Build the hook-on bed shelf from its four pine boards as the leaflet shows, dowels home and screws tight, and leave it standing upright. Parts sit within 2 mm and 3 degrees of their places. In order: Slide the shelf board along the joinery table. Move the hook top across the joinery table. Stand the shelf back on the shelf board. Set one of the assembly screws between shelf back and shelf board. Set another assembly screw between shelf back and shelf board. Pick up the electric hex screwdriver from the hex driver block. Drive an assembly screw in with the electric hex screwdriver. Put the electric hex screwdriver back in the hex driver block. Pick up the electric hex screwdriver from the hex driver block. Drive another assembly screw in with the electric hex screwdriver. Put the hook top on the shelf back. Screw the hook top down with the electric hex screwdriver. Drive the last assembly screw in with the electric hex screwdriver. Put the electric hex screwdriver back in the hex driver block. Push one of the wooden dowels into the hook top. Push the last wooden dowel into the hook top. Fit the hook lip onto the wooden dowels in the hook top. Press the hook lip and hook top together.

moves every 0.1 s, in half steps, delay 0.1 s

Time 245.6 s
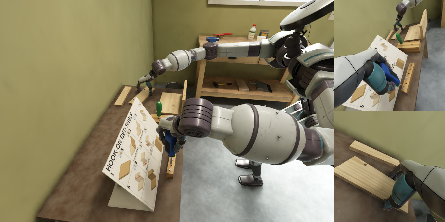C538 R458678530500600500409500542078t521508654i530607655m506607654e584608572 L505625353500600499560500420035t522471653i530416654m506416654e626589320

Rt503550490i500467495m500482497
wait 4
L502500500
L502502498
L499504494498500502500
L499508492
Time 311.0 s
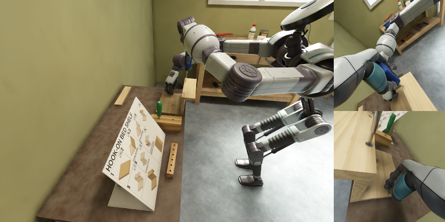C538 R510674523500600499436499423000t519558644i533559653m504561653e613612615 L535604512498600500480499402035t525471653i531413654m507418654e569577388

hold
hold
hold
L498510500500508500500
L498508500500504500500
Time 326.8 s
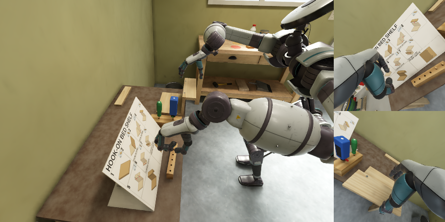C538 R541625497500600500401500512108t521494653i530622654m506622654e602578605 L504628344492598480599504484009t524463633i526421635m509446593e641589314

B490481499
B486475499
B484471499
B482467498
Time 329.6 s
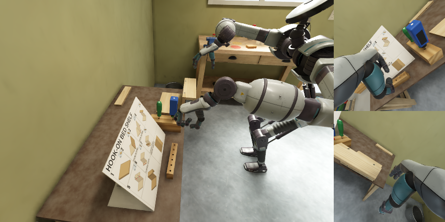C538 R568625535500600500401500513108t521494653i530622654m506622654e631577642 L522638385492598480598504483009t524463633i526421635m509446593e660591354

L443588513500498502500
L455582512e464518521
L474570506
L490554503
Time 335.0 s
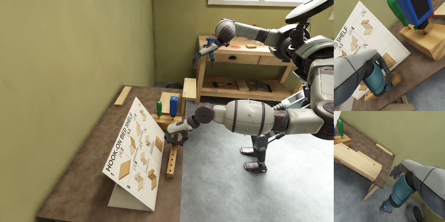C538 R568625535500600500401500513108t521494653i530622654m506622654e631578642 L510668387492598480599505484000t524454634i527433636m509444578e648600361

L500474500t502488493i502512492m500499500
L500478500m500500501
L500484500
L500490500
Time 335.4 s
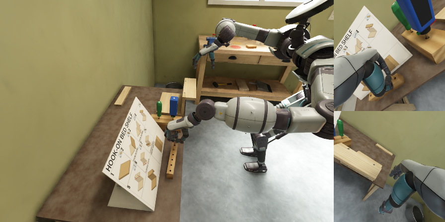C538 R568625535500600500401500513108t521494653i530622654m506622654e631578642 L510663387492598480599505484000t524454633i527433636m509443577e649599360

hold
L500498502m500500501
hold
hold
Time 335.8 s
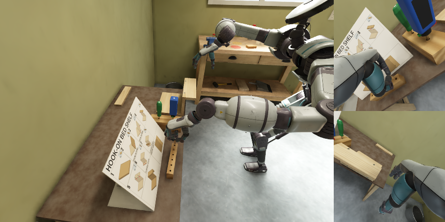C538 R568625535500600500401500513108t521494653i530622654m506622654e631578642 L510662387492598480599505484000t524454633i527433636m509444577e649598360

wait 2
Le502506500
Le500520502
Le504526502
Le504526502
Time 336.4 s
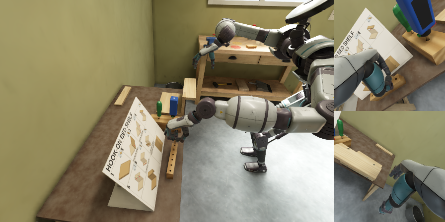C538 R568625535500600500401500513108t521494653i530622654m506622654e631578642 L510662387492598480599505484000t524454633i528433636m509444578e649600360

Le504524502
Le500528504
Le502528504
L500502500e502526504
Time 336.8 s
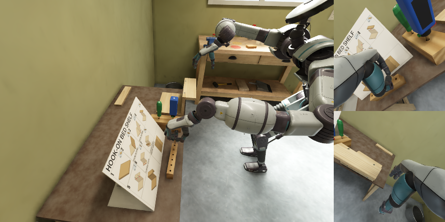C538 R568625535500600500401500513108t521494653i530622654m506622654e631577642 L510662387492598480599505484000t524454633i528433636m509444578e649606361

Le501530506
Le499534508
Lt503486493i503513492e501534508
Le501530508
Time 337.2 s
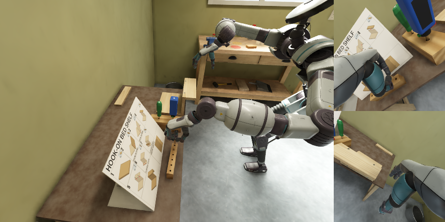C538 R568625535500600500401500513108t521494653i530622654m506622654e631577642 L510662387492598480599505484000t524454633i528433636m509444578e650612362

Le501530508
Lt502486492e499534510
Le499538512
Le497538514
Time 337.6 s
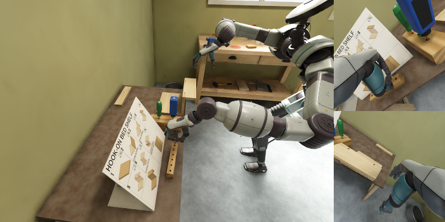C538 R568625535500600500401500513108t521494653i530622654m506622654e631578642 L510662387492598480599505484000t524454633i527433636m509444578e650621365

Lt502485492i503514491e497540516
Le496542518
R498500498t500502500i500497500m500498500 Lt503482490i504517489e496538518
R493500493500498500500t500505500i500494500m500495500 L500490500
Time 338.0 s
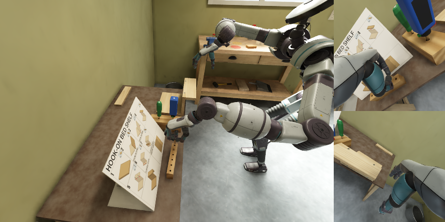C538 R568625535500600500401500513108t521494653i530622654m506622654e631578642 L510662387492598480599505484000t524454633i528433636m509444578e649629368

R484500481500494500500m500495500 L500472500t503481489i504518488
R471500466500488500500t500504500i500495500m500495500 L500446498502500502500
R456498452500482500500t500504500i500495500m500495500 L500430498508500503500t503485491i503514490
R444498435500476500500t500505500i500494500m500495500e466502451 L502428496519500508500t502488493i502512492
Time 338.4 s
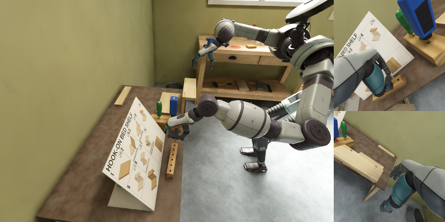C538 R565625531500600500400500509097t522499653i530616654m506617654e628578639 L510656387491598481598506484000t524454633i527433636m509444578e648628368

R435498425500474500500i500494500m500495500e463498443 L501436494527500516500
R431498420500472502500t500504500i500494500m500495500e462502439 L503444490532500519500t502486492i503513492
R431498420498472502500t500504500i500494500m500495500e464504437 L505452490536500519500t503483491i504515490
R431500422498472502500t500504500i500495500m500495500 L505456492536500519500t503481489i504518488
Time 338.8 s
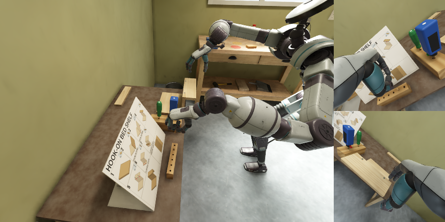C538 R550624514501600501401501488084t522504653i530607654m506610654e618578623 L510640387480598500597520486000t524454633i527433636m509444578e654625364

R431500424498472502500t500504500i500495500m500495500 L503456494536498519500t504478487i505520486
R435506425498474500500t500504500i500495500m500495500 L504458496534500517500t504476485i505522484
R442512433498476502500t500504500i500495500m500495500 L504460498534500517500t505474483i506524482
R460530455498484502500t500504500i500495500m500495500e485520461 L508464503534500519500
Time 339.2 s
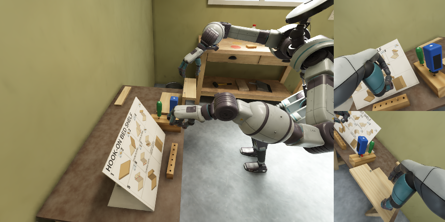C538 R536625498502600500405502468073t522509653i530601654m506604654e612581608 L511631387468592524593535493000t524454633i527433636m509444578e660627361

R480544478498492502500t500504500i500495500m500495500e492522483 L513470515536500519500
R493544493t500504500i500495500m500495500e498522496 L519474532536500519500
R498536498t500504500i500495500m500495500 L524480546534500519500
R498526502t500505500i500495500m500495500 L533492559534500519500
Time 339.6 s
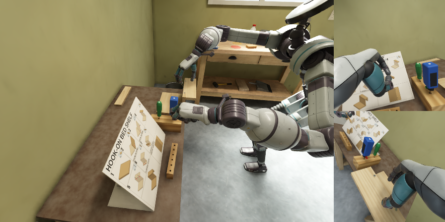C538 R532632493501600500407501463063t522513653i530596654m506598654e611584606 L513624391457580543589546502000t524454633i527433636m509444578e665633361

R500518500t500505500i500495500m500495500 L539500573534500519500
R500506500t500505500i500495500m500495500 L542506585536500519500
Rt500505500i500495500m500495500 L546506590536500517500
Rt500505500i500495500m500495500 L549508594536500517500
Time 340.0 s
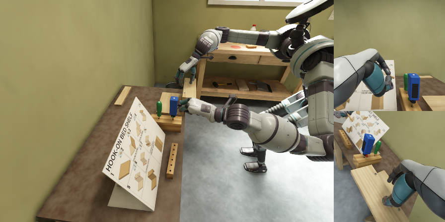C538 R532636494501600500407501463050t522519653i530589654m506591654e611587606 L521622408446558561580557517000t524454633i527433636m509444578e677651367

R500500500t500505500i500495500m500495500 L547508598534502519500
Rt500505500i500495500m500495500 L545510598534502519500
Rt500505500i500495500m500495500 L545510598536500519500
Rt499505500i500495500m500495500 L547510598536500519500e529606604
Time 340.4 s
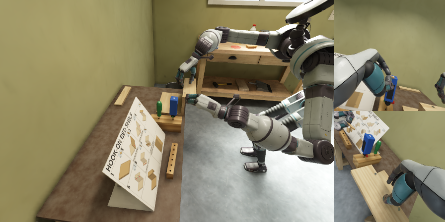C538 R532636494501600500407501463038t522525653i530582655m506585654e611587606 L530622429440534572573561532000t524454633i527433636m509444578e684672382

Rt499505500i500495500m500495500 L547508600534502519500e528598612
Rt500505500i500495500m500495500 L545506600534502519500e528586610
Rt500506500i500495500m500495500 L545508600534500519500e531570602
Rt500506500i500495500m500495500 L543510601534500519500e531552582
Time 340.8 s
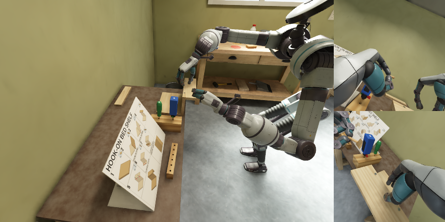C538 R532636494501600500407501463026t521531653i529576655m506579654e611587606 L540623449437507577564560547000t524454633i527433636m509444578e690692406

Rt500506500i500495500m500495500 L543506601534502519500e528528546
Rt500506500i500495500m500495500 L545506600536502519500e519508508
Rt500506500i500495500m499495500 L545508598536500519500
Rt500506500i500495500m499495500 L545508600534500519500
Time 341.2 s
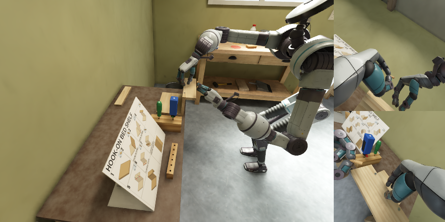C538 R532636494501600500407501463014t522537654i529571655m506573655e611587606 L548623467437482576557556560000t524454633i527433636m509444578e695697414

Rt500506500i500495500m500495500 L541508599532502519500
Rt500506500m500495500 L536512593532502519500
Rt500506500m500495500 L534516585534502519500
Rt500506500m500497500 L528526572534502519500
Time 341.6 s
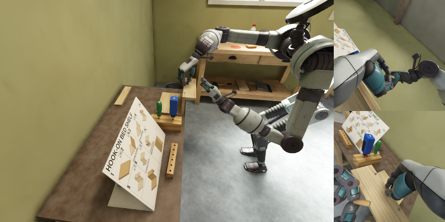C538 R532636494501600500407501463001t522544654i529566655m506567655e611587606 L557624487441456568549547573000t524454633i527433636m509444578e694700422

Ri500499500m500499500 L521532558532502521500
Rt501513496i500491497m501496498 L514542543532502521500
Rt502520492i500486494m501493496 L507548532534502519500
Rt502520492 L502556520534500519500
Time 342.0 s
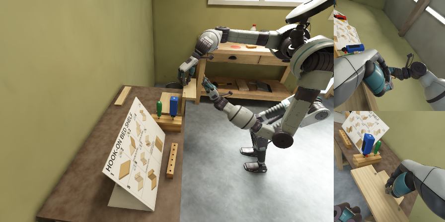C538 R532636494501600500407501463000t521551653i530564655m506563654e611587606 L563631499450431552543532584000t524454633i527433636m509444578e689703437

Ri499487494 L497560512532500519500e462502548
Rt502515494i499489495m500497499 L495560508532500519500e453496538
Rt501507497i499494498m500499500 L495560507532502519500e443492533
Rt500499499i500499499m500502501 L495560508534502519500e443490539
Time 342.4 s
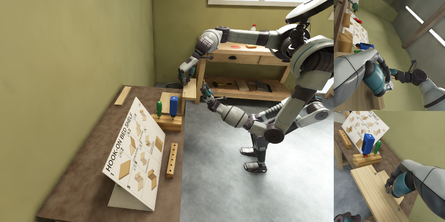C538 R532636494501600500407500463000t521552652i531564654m506561653e611587606 L563641501459416535540518590000t524454633i527433636m509444578e683704444

Ri499499500 L491560509534500519500e449492557
Ri500499500 L481556510532500519500
L469550511530500517500
L453528510519500510500
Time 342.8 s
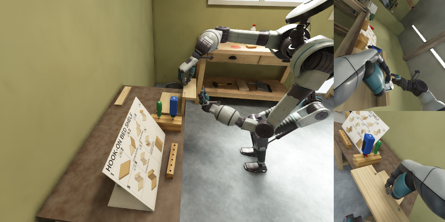C538 R532636494501600500407500463000t521550652i531565655m506563654e611587606 L562655501473404511539500592000t524454633i527433636m509444578e670701460

Rt500502500 L447510509510500505500
L448500505
L458498506
Ri499498499 L472496504
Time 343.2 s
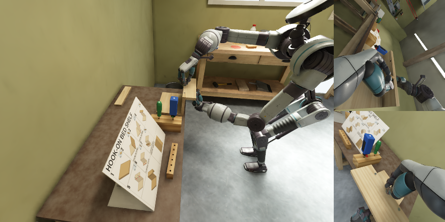C538 R532636494501600500407500463000t521550652i531565655m506563654e611587606 L551657503477403504539495592000t524454633i527433636m509444578e660697467

L484496503
L492498501t504477486i505521485
Lt503481489i504518488m500500498
Lt502485491i503515490
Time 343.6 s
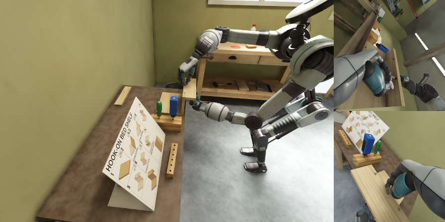C538 R532636494501600500407500463000t521550653i530565655m506563654e611587606 L548656503477403504539495592000t524454633i527433636m509444578e658697468

Lt502488493i502512492
Lm500500501
R500504500
R498508498
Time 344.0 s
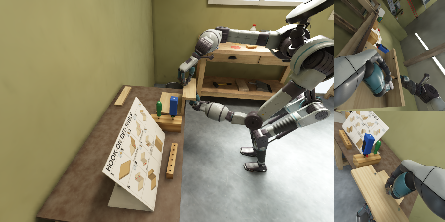C538 R532636494501600500407500463000t521550653i530565655m506563654e611587606 L548656503477403504539495592000t524454633i527433636m509444577e659697468

R498512498t501503499
R498514498
R498516498
R498514500
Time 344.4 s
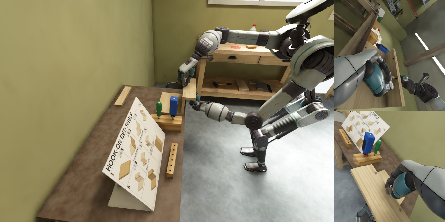C538 R531638493501600500407500463000t521550652i530565655m506563654e611588606 L548656503477403504539495592000t524454633i527433636m509444577e659697468

R500516500t501511497i500492497m500497499
R500520500t504528488i499481491m500492495
R498524500t507543478i498471485m501487493
R496526500t507542477i496472485m501487493
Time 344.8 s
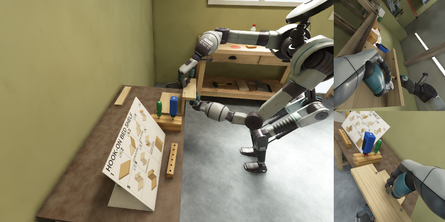C538 R532639493500600499407500463000t520553652i533561653m506561653e611589605 L549656503477403504539495592000t524454633i528433636m509444577e659697468

R496526500i495475486
R496528500
Ri497473485
hold
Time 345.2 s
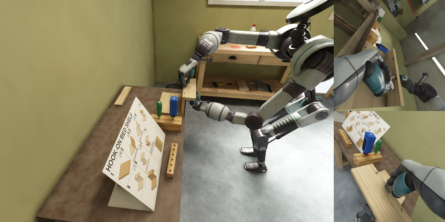C538 R532639493500600499407500463000t520554651i531562654m510562653e610589605 L549656503477403504539495592000t524454633i528433636m509444577e659697468

hold
L498504500500500498500
L500502500501500494500
L502500502501500490500
L504500502501500486500
L506500501503500484500
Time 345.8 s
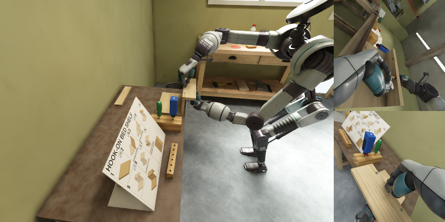C538 R532639493500600499407500463000t520554651i531562654m510562653e610589605 L549656504473404504539493592000t524454633i528433636m509444577e661698468

L506500501503500484500
L502500502503500488500
L500502502501500492500
hold
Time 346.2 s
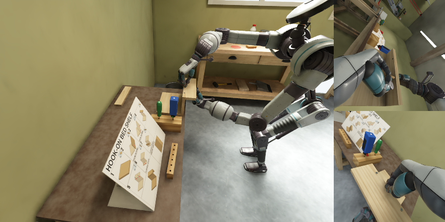C538 R532639493500600499407500463000t520554651i531562654m510562653e610589605 L551655504463407502538487592000t524454633i528433636m509444577e667700468

hold
L496504498
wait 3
L494504499
L492506499
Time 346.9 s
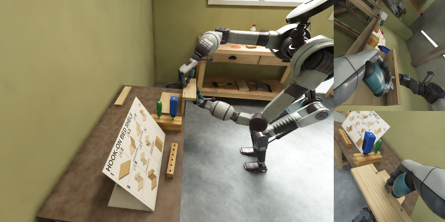C538 R532639493500600499407500463000t520554651i531562654m510562653e610589605 L551655504462408502538487592000t524454633i528433636m509444577e668701468

hold
L496506500
hold
hold
L496502498500500502500
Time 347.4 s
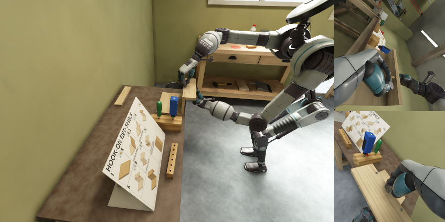C538 R532639493500600499407500463000t520554651i531562654m510562653e610589605 L550656504462408502538487592000t524454633i528433636m509444577e668701468

L494502499498500504500
L494502499499500506500
L496504498499500506500
L496504498498500504500
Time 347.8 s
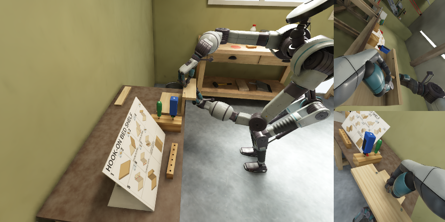C538 R532639493500600499407500463000t520554651i531562654m510562653e610589605 L550655504465406503538489592000t524454633i528433636m509444577e666700468

hold
hold
L496502498
L494500499500500502500
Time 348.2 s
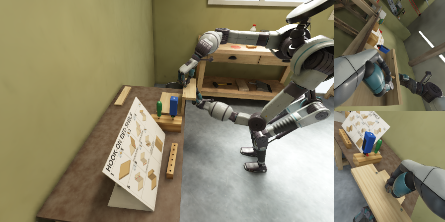C538 R532639493500600499407500463000t520554651i531562654m510562653e610589605 L550655504467406504538490592000t524454633i528433636m509444577e665700468

L492498499
L490498497500500502500
L490496497502500502500
L490494497500500504500e484494495
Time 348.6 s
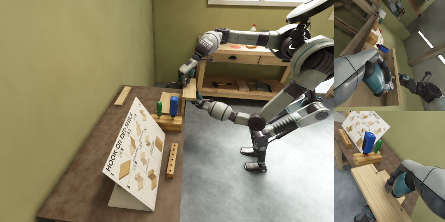C538 R532639493500600499407500463000t520554651i531562654m510562653e610589605 L549654504468405504538491592000t524454633i528433636m509444577e664699468

L490496497500500502500
L490498495
L492500499
L492498499
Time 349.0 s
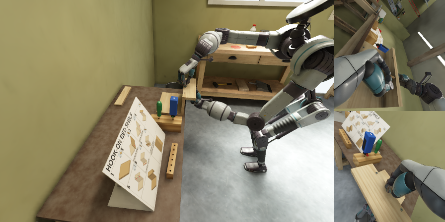C538 R532639493500600499407500463000t520554651i531562654m510562653e610589605 L548653503470405503539491592000t524454633i528433636m509444577e662698467

L494496499t503485492i503514491m500501501
L496494498t504482490i504517489
Lt504480488i504519487
L498492500t505477486i505521485
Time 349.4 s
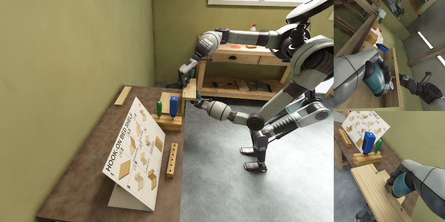C538 R532639493500600499407500463000t520554652i531562654m510562653e610589605 L548653503470405503539491592000t524454633i527433636m509445578e662698467

Lt505475484i505523483
Lt505474484i506524482
hold
hold
L496496498
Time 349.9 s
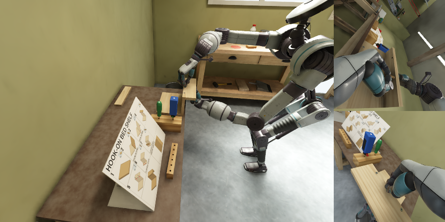C538 R532639493500600499407500463000t520554652i531562654m510562653e610589605 L548653503470405503539491592000t524454633i527433636m509445578e662698467

L496498498
L496502498
L496504500
hold
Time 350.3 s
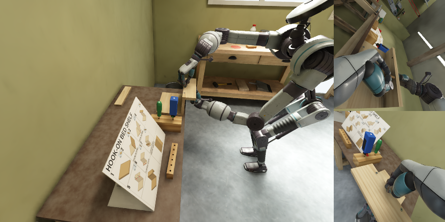C538 R532639493500600499407500463000t520554652i531562654m510562653e610589605 L548653503470405503539491592000t524454633i527433636m509445578e661698467

L494504499
hold
hold
Lt505477486i505522485m500499499
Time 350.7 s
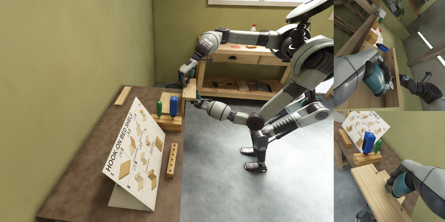C538 R532639493500600499407500463000t520554651i531562654m510562653e610589605 L548653503470405503539491592000t524454633i527433636m509445578e661698467

L496504500t504481488i504518487m500499498
L496502500t503485491i503515490m500499497
L496498500t503488493i503512492m500500499
L496498498m500500501
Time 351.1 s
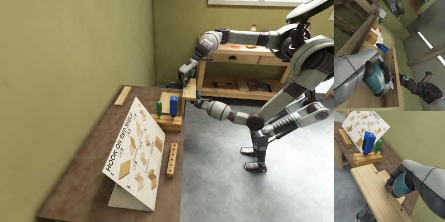C538 R532639493500600499407500463000t520554651i531562654m510562653e610589605 L548653503470405503539491592000t524454633i529433636m509443576e661698467

L498498498
L498498498t503485492i497514491m500500502
L498498498t504482490i496515490
Lt505480488i498519487
